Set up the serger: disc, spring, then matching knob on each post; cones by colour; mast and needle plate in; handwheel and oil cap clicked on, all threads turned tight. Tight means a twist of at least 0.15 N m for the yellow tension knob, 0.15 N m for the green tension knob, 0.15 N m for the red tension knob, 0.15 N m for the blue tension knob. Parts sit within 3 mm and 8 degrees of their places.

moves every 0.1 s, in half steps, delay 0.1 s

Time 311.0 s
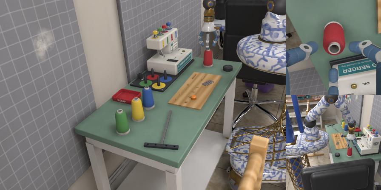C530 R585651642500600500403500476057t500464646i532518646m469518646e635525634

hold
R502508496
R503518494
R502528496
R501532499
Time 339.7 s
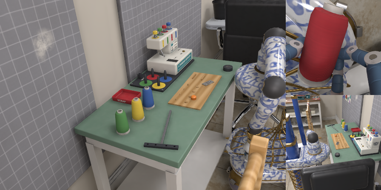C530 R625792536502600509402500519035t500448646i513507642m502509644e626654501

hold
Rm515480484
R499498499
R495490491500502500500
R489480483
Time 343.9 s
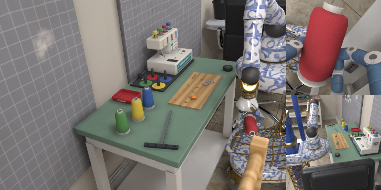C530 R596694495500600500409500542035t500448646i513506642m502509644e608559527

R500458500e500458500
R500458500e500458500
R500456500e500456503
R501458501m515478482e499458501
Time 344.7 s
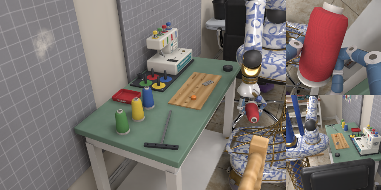C530 R596676495500600500409500542035t500448646i513506642m502509644e608541528

R500466500e497462494
R500476500e497472494
R500488500
hold
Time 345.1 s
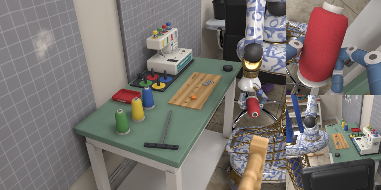C530 R596670495500600500409500542035t500448646i513506642m502509644e608534526

hold
hold
hold
R497484503499502501500
R494470505496504504500
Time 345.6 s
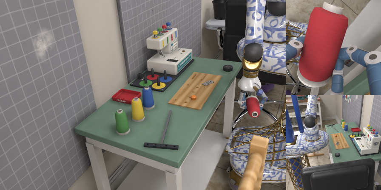C530 R596670495500600500409500542035t500448646i513506642m502509644e608534527

R484458515493506507500
R472452529491510508500
R455450542488514511500
R443454551485518517500
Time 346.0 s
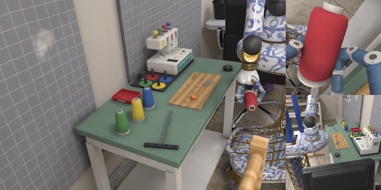C530 R592662498495600496411498546035t500448646i513506642m502509644e611527532

R437462556482520519500
R437468556482520519500
R437474556482522519500
R440480553482522519500
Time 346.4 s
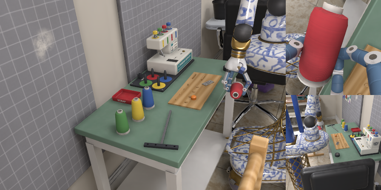C530 R580654509482597485419494558035t500448646i513506642m502509644e614519540

R440484550481522521500
R442488549481522521500e500502494
R443490548481522521500e492508491
R446492545484520521500
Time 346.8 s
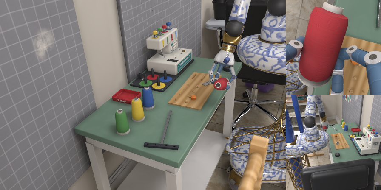C530 R567651519466591476430492571035t500448646i513506642m502509644e614517542

R445494546484522521500
R446496545481522521500t500523497m515477482
R445498543481522521500
R445502543481522521500
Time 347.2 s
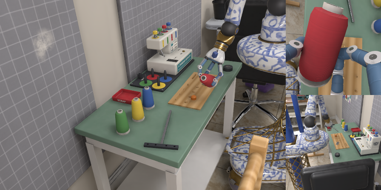C530 R555649528449581471443493582035t500448646i513506642m502509644e609521542

R445502543481520521500e456538500
R443504542481520521500
R443506542482522519500
R441508542482522519500
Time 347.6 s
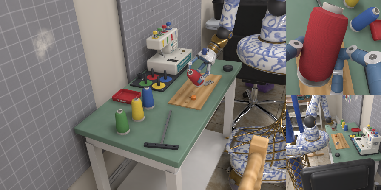C530 R542650537434569470457498590035t500447646i513506642m502509644e600528543

R439512540481522521500e449556507
R436514540481522521500e450564505
R434520540481522521500
R429524542481522521500
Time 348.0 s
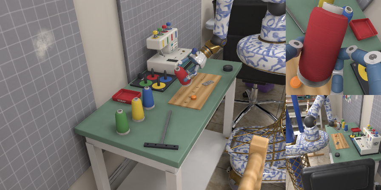C530 R529652546420554473472506596035t500447646i513506642m502509644e590539545

R425532540481520521500
R424538536482520519500e455582520
R427546527485518517500e463584516
R433550519487514512500e470580515
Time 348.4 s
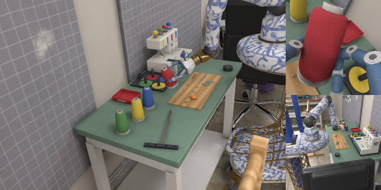C530 R513658555410539480485516598035t500447646i513506642m502509644e579555550

R446546510491510508500e480566508
R460540502496504504500
R479534498499502501500
R492530497
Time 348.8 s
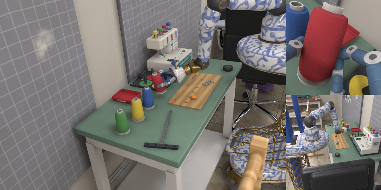C530 R501667558406531485491521597035t500447646i513506642m502509644e574569552

R499518499
hold
hold
hold
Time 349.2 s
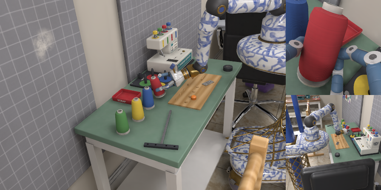C530 R500671557406531485492521597035t500447646i513506642m502509644e574573553

hold
R500502500
R500506500
R500506500
R500506500
R500504500
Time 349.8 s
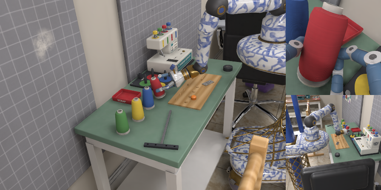C530 R500673557406532485492521597035t500447646i513506642m502509644e573574553

R500506500
R501506499
R501506499m515476482
R500506500
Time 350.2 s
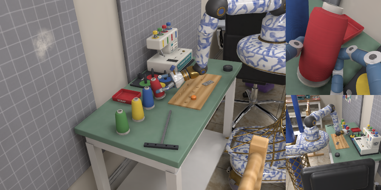C530 R500674557406532485492521597035t500447646i513506642m502509644e573575553

R501506501
R501506501
R500498500
hold
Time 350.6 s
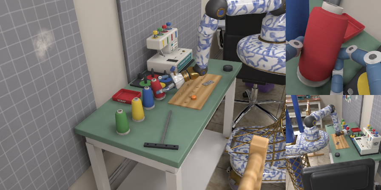C530 R500675557406531485492522597035t500447646i513506641m502508644e573577553

hold
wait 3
Rt500522497i489496495m513477483
R503500500t500519498i492497497m510478486
R506502500t500517498i494499498m508479488
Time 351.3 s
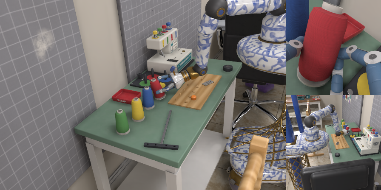C530 R500675557406532485492521597035t500447646i513506642m502508644e573576553

R508502500t501516499i496499499m507480490
R511504500t501515499i497500499m506481491
R510504502t501514499m505482491
R508504500i498501500m505483492
